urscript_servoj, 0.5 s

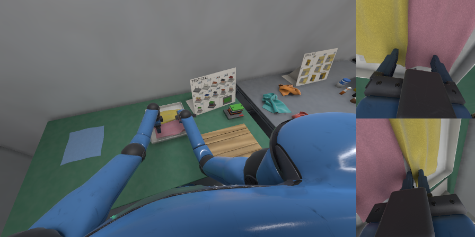R joints -2 13 85 -2 -62 -87, 642 -200 835, 57 0 -82, 82 -1 57, 16. L joints -24 40 45 0 -85 -67, 608 -17 821, 1 0 -100, -100 1 -1, 80. Torso joints 697. Base. Head -17 54. Camera 100 -22 1613, 55 -17 -81, -30 -95 0
servoj([-0.0387, 0.2195, 1.4765, -0.0296, -1.0866, -1.5150]) # right
rq_move(213) # right
servoj([-0.4157, 0.6997, 0.7881, -0.0012, -1.4817, -1.1678]) # left
rq_move(38) # left
set_torso([0.697])
set_base([0.000, 0.000, 0.0000])
set_head([-0.3015, 0.9506])

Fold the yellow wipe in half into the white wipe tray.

servoj([-0.0390, 0.1946, 1.5653, -0.0275, -1.1550, -1.5167]) # right
rq_move(199) # right
servoj([-0.4155, 0.6886, 0.8427, -0.0008, -1.5263, -1.1681]) # left
rq_move(46) # left
set_base([0.000, 0.000, -0.0001])
set_head([-0.3028, 0.9505])
